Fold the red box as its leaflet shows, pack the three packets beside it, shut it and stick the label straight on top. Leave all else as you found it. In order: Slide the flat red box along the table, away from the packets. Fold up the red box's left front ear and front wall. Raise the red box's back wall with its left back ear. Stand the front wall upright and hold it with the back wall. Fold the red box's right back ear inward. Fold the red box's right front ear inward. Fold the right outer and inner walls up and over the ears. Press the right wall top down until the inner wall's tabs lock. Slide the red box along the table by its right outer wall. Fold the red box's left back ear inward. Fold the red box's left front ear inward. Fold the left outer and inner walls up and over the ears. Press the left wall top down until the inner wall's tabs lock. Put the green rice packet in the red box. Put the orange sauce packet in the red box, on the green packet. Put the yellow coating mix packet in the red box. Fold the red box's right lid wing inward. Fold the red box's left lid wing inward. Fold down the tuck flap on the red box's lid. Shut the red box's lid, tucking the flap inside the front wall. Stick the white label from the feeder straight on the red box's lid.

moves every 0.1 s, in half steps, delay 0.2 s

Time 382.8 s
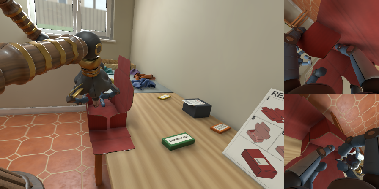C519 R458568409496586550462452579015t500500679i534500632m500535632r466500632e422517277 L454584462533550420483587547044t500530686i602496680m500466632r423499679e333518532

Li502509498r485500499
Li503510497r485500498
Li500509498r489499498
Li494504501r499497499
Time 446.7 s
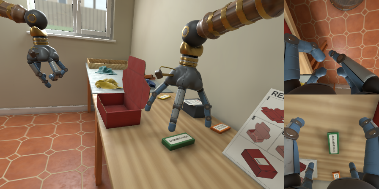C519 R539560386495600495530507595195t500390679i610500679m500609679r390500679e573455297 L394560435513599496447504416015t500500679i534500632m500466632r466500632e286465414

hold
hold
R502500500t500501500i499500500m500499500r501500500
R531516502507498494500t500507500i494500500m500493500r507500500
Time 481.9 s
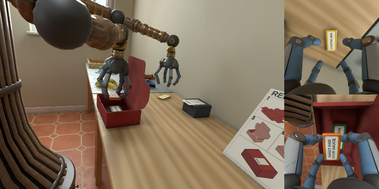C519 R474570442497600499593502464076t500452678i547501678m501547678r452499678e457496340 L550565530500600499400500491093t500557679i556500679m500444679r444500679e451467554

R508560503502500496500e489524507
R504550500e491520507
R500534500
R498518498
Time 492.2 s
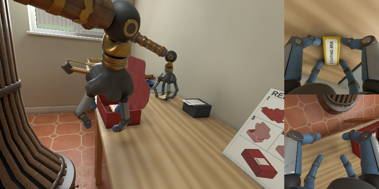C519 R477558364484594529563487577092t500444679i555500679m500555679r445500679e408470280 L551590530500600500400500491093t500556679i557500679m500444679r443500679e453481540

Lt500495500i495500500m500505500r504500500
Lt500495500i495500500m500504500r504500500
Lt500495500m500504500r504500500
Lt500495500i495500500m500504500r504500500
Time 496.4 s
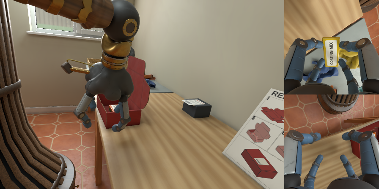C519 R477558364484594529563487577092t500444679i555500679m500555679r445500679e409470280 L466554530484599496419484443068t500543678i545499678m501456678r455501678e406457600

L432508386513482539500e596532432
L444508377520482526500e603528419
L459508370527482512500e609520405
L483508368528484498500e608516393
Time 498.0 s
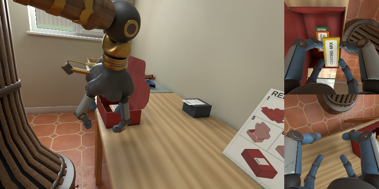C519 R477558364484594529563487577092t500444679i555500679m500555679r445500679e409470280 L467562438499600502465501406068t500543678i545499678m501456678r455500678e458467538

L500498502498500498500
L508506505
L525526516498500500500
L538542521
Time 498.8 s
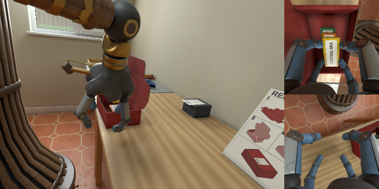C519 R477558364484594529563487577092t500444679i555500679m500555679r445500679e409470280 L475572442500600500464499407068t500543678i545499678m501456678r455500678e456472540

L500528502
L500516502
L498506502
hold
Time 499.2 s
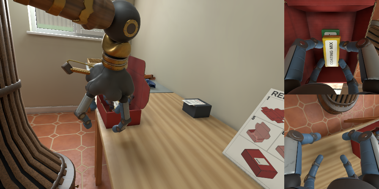C519 R477558364484594529563487577092t500444679i555500679m500555679r445500679e409470280 L476580442500600500464500407068t500543678i545499678m501456678r455500678e456476539

hold
Lt500495498i493504498m496506498r506496498
Lt500499500i499501500m499501500r501499500
Lt500501500i501500500m500499500r499500500
Lt500502500i501501500m500499500r498500500
Lt500502500i502501500m499498500r498499500
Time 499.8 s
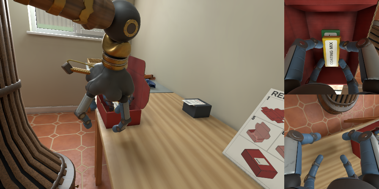C519 R477558364484594529563487577092t500444679i555500679m500555679r445500679e409470280 L476580442500600499464500407070t500544679i547498679m502455678r455501678e455476539

Lt500503500i502501500m499497500r497499500
Lt500504500i504501500m499495500r496499500
Lt500504500r496499500
Li502501500r498499500
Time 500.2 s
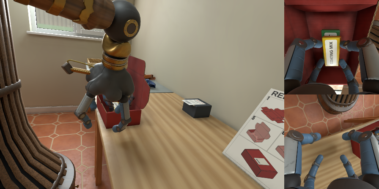C519 R477558364484594529563487577092t500444679i555500679m500555679r445500679e409470280 L476580442500600499464500407076t500548679i549498679m501452678r451501678e455476539

Lt500502500m499499500
Li500501500m499499500r500500501
Lr499500501
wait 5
L500500502
hold
hold
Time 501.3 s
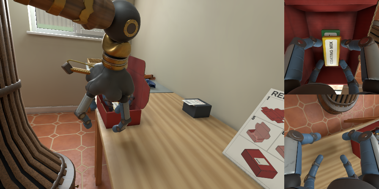C519 R477558364484594529563487577092t500444679i555500679m500555679r445500679e409470280 L476580442500600499464500407083t500551679i551500679m500449678r448500679e455476539

L496470502
L492444499e508470505
L484438495e508468505
L473442490e508472497
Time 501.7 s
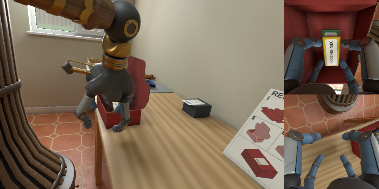C519 R477558364484594529563487577092t500444679i555500679m500555679r445500679e409470280 L476575442500600499464500407083t500551679i551500679m500449678r448500679e456473540

L463450489
L459458488500502500500
L462472503498512504500
L468484519493522507500
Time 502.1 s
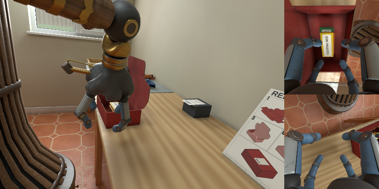C519 R477558364484594529563487577092t500444679i555500679m500555679r445500679e409470280 L470564440501600499464500407083t500551679i551500679m500449678r448500679e457468541

L473492536491530509500e482490547
L474496548489540511500
L471498558487550513500
L468498566485556515500
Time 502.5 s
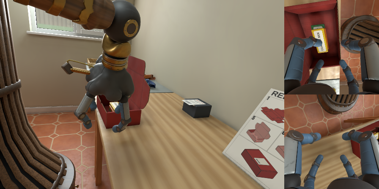C519 R477558364484594529563487577092t500444679i555500679m500555679r445500679e409470280 L462561446494600494443491418083t500551679i551500679m500449678r448500679e453466551

L468498569485556515500e460492567
L466498569485558517500e463492557
L466498567485558517500e466498547
L466498565485558515500e468500539
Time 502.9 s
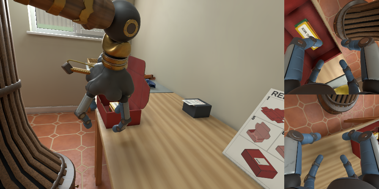C519 R477558364484594529563487577092t500444679i555500679m500555679r445500679e409470280 L456561459481598488418478446083t500551679i551500679m500449678r448500679e444464566

L466498565487558515500
L466498567486558517500
L466500567486558517500
L469500562487554515500
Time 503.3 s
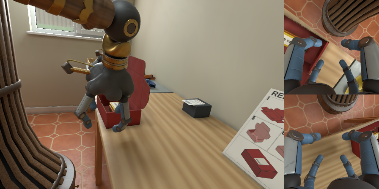C519 R477558364484594529563487577092t500444679i555500679m500555679r445500679e409470280 L448560473465593489407464490083t500551679i551500679m500449678r448500679e437464575

L481498538491534509500
hold
L498500502502502500500
hold
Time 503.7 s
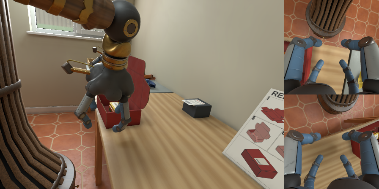C519 R477558364484594529563487577092t500444679i555500679m500555679r445500679e409470280 L442560483454589494413457523083t500551679i551500679m500449678r448500679e433465578

Lm500500501
Lt500488502i497499503m500504503r503499503
Lt500464501i495498507m499508508r505498507
Lt500440492i486496509m499515509r514497509
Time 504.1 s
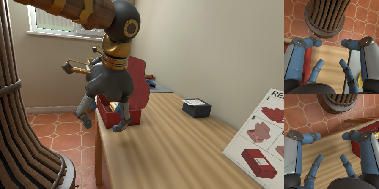C519 R477558364484594529563487577092t500444679i555500679m500555679r445500679e409470280 L442560483455589495413457523083t500551679i551500679m500449679r448500679e434465578

Lt500435481i480496506m499518507r520497506
Lt500453479i485497504m499514504r515498504
Lt500476486
Lt500494496i494499500m500505499r506500500
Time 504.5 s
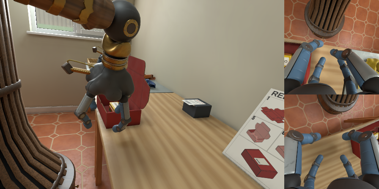C519 R477558364484594529563487577092t500444679i555500679m500555679r445500679e409470280 L442560483455589495413457522000t500480666i536495689m499463690r463497689e434465578

Lt500503503i494501496m500514493r506501496
Lt500506505i492503483m501509481r508502482
Lt500521514i496504460m501503459r503503460
Lt500523515i507504450m501498449r493503450
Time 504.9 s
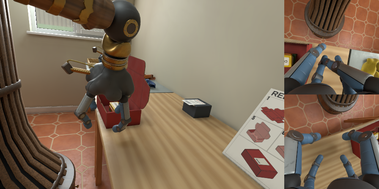C519 R477558364484594529563487577092t500444679i555500679m500555679r445500679e409470280 L442560483455589495413457522000t500476664i529495687m499471687r471497687e434465578

Lt500523515i512502461m501499455r488502461
Lt500512507m500497478
Lt500505502m500494497
Li503500497m500497497r498500498
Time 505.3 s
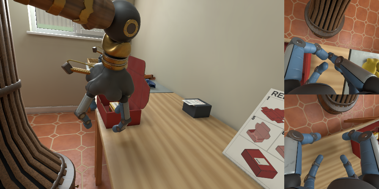C519 R477558364484594529563487577092t500444679i555500679m500555679r445500679e409470280 L442560483455589495413457522007t500497678i530500636m500470636r469500636e434465578

Rt500501500 Lr499500499
Rt500509503i496501503m500496503r503500503
Rt500536503i493502508m500493508r507501507
Rt500561494i488504510m499488510r512503510
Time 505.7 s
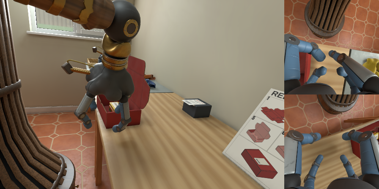C519 R477558364484594529563487577090t500446679i555500679m500555680r445500680e409470280 L442560483455589495413457522015t500500679i534500632m500466632r466500632e434465578

Rt500571480i477504506m499477506r523503506
Rt500551479i483503503m499483503r517503504
Ri489502501m500489501r511501501
Rt500508495i494501500m500494500r506500500
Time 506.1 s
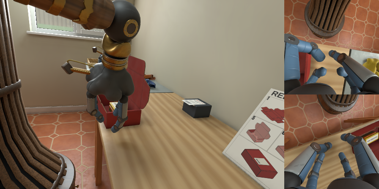C519 R477558364484594529563487577000t500518667i538504689m499538689r462503689e409470280 L442560483455589495413457522015t500500679i534500632m500466632r466500632e434465578

Rt500501500i493500496m500493496r507499496
Rt500488509i490497482m500490482r509498482
Rt500485511i494496460m501493460r504497460
Rt500474516i506496450m501504449r496497452
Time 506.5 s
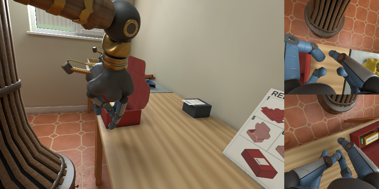C519 R477558364484594529563487577000t500524664i527504685m499529685r473503685e409470280 L442560483455589495413457522015t500500679i534500632m500466632r466500632e434465578

Ri512497461m501504456r489498464
Rt500481511m501498472
Rt500496502m500505496r493500496
Ri503500498m500502497r497500496
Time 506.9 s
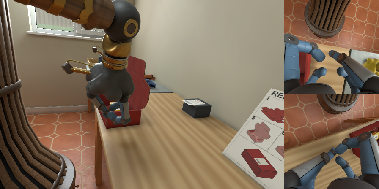C519 R477558364484594529563487577012t500501679i532500634m500532635r469500637e409470280 L442560483455589495413457522015t500500679i534500632m500466632r466500632e434465578

Rr498500495
B497494503
Rr500500498 B493483507
B489471513
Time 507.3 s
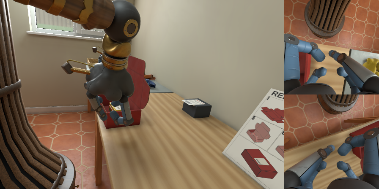C519 R477558364483594529563488577014t500500679i534500632m500534633r466500632e409470279 L442560483455589494413457522015t500500679i534500632m500466632r466500632e433465577

B485462518
B481453521
B479447523
B478444526
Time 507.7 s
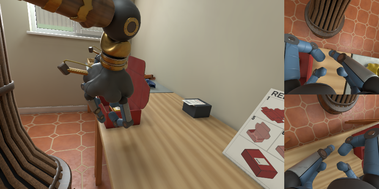C519 R476558354482594528559488580014t500500679i535500632m500534632r466500632e412469266 L435560472455589492412457518015t500500679i534500632m500466632r466500632e421465565

B478444527
B479446525
B480450523
B482456520
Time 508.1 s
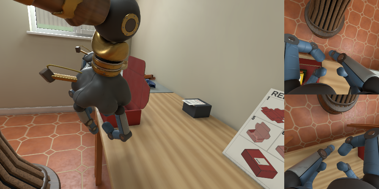C519 R475558339480594527552487584014t500500679i535500632m500534632r466500632e419470247 L425560453456589489410457511015t500500679i534500632m500466632r466500632e404465545

B486464517
B490475512
B494486507
hold
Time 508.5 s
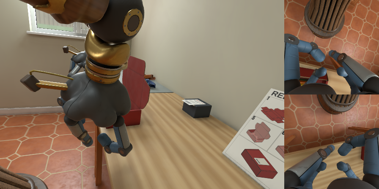C519 R475558330479594526548487587014t500500679i535500632m500534632r466500632e424470234 L420560441456589487410457506015t500500679i534500632m500466632r466500632e393465532

hold
hold
hold
hold
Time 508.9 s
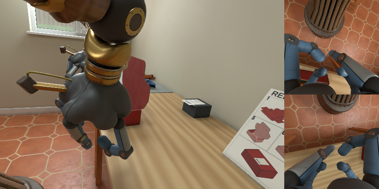C519 R476558330478594525547488587014t500500679i535500632m500534632r466500632e425470234 L419560440456589486410457506015t500500679i534500632m500466632r466500632e393465531

hold
hold
hold
hold
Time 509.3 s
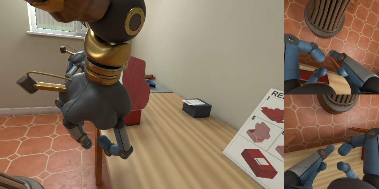C519 R476558329478594526547487587014t500500679i535500632m500534632r466500632e424470233 L419560439456589486410457505015t500500679i534500632m500466632r466500632e393465531

hold
R518500545518490497500 L519502497500528492500
R541502589536480491500 L541504493502558484500
R552504602542476491500 L550504491503568482500e574474444
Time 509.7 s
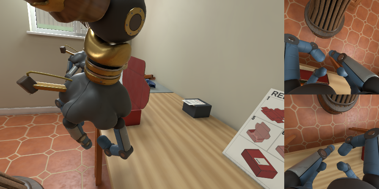C519 R476558330478594527546486587014t500500679i535500632m500534632r466500632e425472234 L420560440457589487410457508015t500500679i534500632m500466632r466500632e395464529

R552504602542476491500 L550504491503568482500e564470450
R549502605543476489500 L548504493501568482500e552474457
R549500607545476488500 L545504496502566480500e545472459
R549502607544478490500 L542502497504566480500
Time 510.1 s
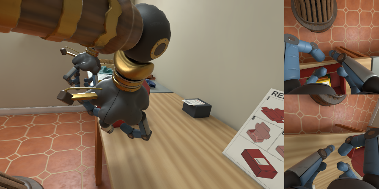C519 R489559356476581553526453584014t500500679i535500632m500534632r466500632e432488246 L433562438470595511424470558015t500500679i534500632m500466632r466500632e409459518

R549504605543478489500e538566592 L545504496504566480500
R551504606543478489500e544558602 L545506494501566482500
R551504606543478489500e547548611 L545504496501566482500
R554504596534480491500e555528615 L542502497501562482500
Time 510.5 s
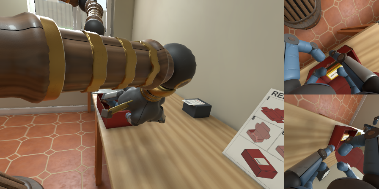C519 R499559377470565570510429570014t500500679i535500632m500534632r466500632e440502266 L443563438490597521453476585015t500500679i534500632m500466632r466500632e416453511

R555502584526482491500e565498616 L538504498501558482500
R559502571515484492500e569474615 L538504498501556484500
R565500556502488494500e570458620 L538504498502558484500
R556498545495492495500e558458610 L534504499502550484500
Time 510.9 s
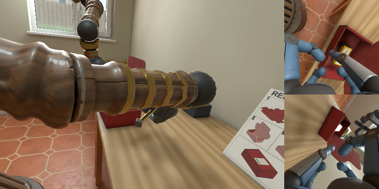C519 R511559397461549578496415552014t500500679i535500632m500534632r466500632e454502290 L454564437513597522495478598015t500500679i534500632m500466632r466500632e418447510

R540496541495494495500e540464592 L523502500499538487500
R517498536e525478565 L513506499498526491500
R498496535497500497500 L508516500500516494500
R485496537 L504526499501508498500
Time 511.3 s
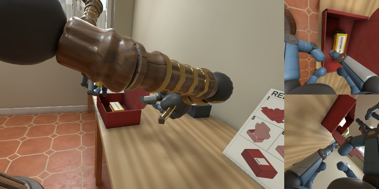C519 R522560407456552574490416553014t500500679i535500632m500534632r466500632e463495309 L462566436529594515528476593015t500500679i534500632m500466632r466500632e417444511

R475498543 L500536500
R478498535 L500550500
L499564502499500498500
L496572501e504554487
